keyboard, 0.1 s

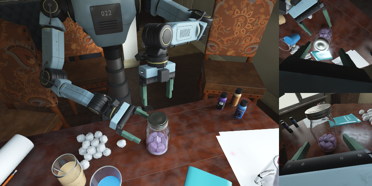R -12 522 412, 87 32 -38, -40 0 -92, 110. L 42 385 434, 0 98 -22, 87 11 47, 92. Camera 614, -3 64 77, 100 5 0

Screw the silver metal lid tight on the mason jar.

R> a7 r2 w3 L> a1
